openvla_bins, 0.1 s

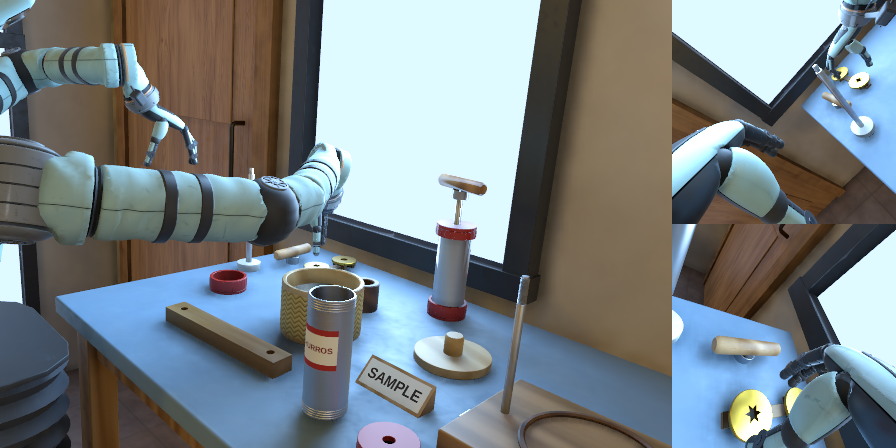R -38 43 1168, -7 97 24, 2 -24 97, 64, tips 13 2 105, 18 78 105, 4 78 105. L -329 -127 1135, -7 97 24, -72 12 -68, 81, tips 13 10 103, 18 -89 104, 3 -90 105. Base. Camera 387, 7 -97 -24

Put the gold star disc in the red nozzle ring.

128 128 128 128 128 128 209 128 128 128 128 128 128 128 128 128 128 128 128 128 128 128 255 128 128 128 128 128 128 128 128 128 128 128 128
